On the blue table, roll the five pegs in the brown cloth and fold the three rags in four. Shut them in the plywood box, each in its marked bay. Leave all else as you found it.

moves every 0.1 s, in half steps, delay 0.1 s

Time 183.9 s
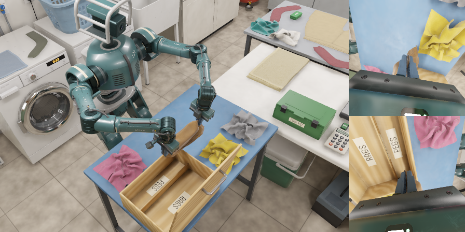C545 R479776461487598512427482566005e412715458 L521776507487599511573517434005e523721577

B499496500
B500496500
B501497500
B500497500
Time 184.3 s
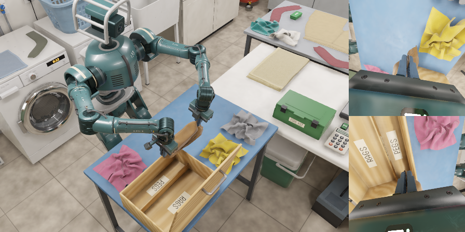C545 R478776460487598512427482566005e410715457 L519776506487599511573517434005e522721575

B500497500
B500497500
hold
B500498500
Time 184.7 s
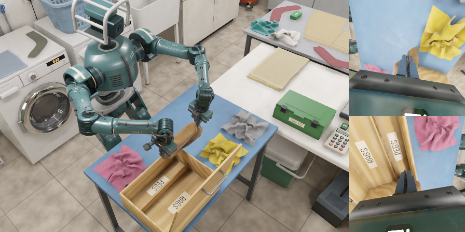C545 R477776459487598512427482566005e409715456 L519776505487599511573517434005e521721574

hold
hold
hold
hold
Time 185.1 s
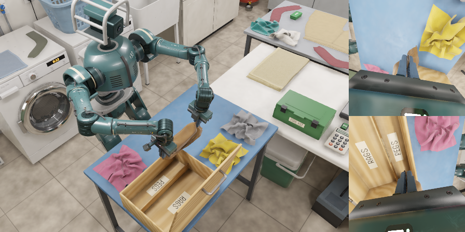C545 R477776459487598512427482566005e409715455 L518776505487599511573517434005e521721574

B500499500
hold
B500498500
hold
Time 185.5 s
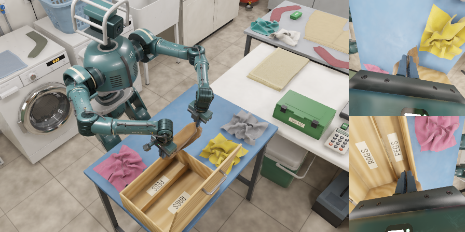C545 R477776458487598512427482566005e409715455 L518776505487599511573517434005e521721574

B500498500
B500498500
B500497500
B500497500
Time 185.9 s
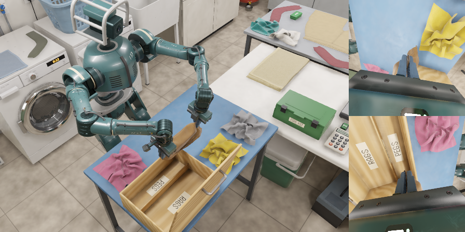C545 R476776458487598512427482566005e408715455 L518776504487599511573517434005e520721573

B500496500
B500496500
B500496500
B500496500
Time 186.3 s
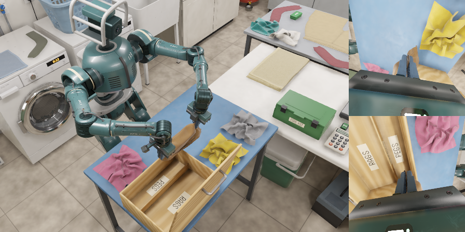C545 R475776457487598512427482566005e407715454 L517776503487599511573517434005e519721572

B500495500
B500495500
B500495500
B499495500
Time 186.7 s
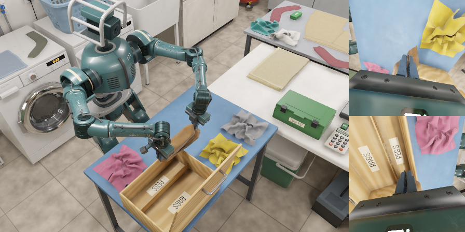C545 R474776455487598512427482566005e406715452 L515776501487599511573517434005e518721571

B499494500
B500494500
B500494500
B500495500
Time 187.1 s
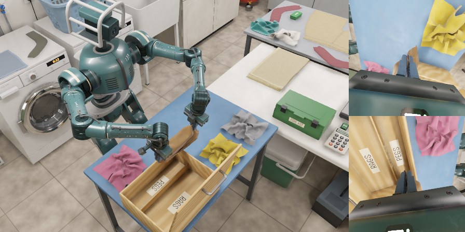C545 R472776453487598512427482566005e405715451 L514776500487599511573517434005e516721569

B500495500
B500494500
B500494500
B500494500
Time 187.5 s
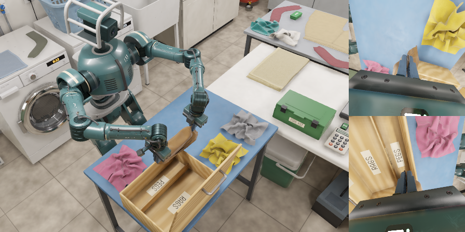C545 R471776452487598512427482566005e403715449 L512776498487599511573517434005e515721567

B500495500
B500495500
B500495500
B500495500
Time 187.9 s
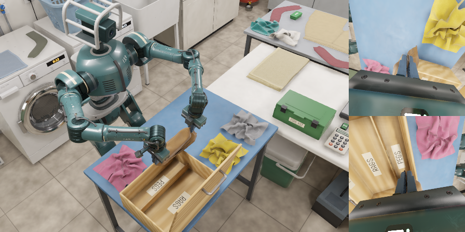C545 R469776450487598512427482566005e402715447 L511776496487599511573517434005e513721566

B500495500
B500495500
B500496500
B500496500
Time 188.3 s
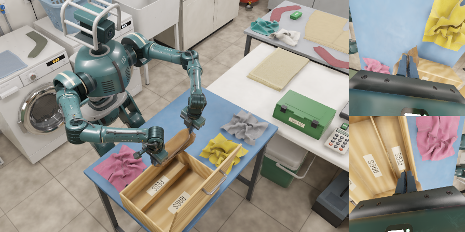C545 R468776448487598512427482566005e400715446 L509776495487599511573517434005e512721564

B500497500
B500497500
B500497500
B500497500
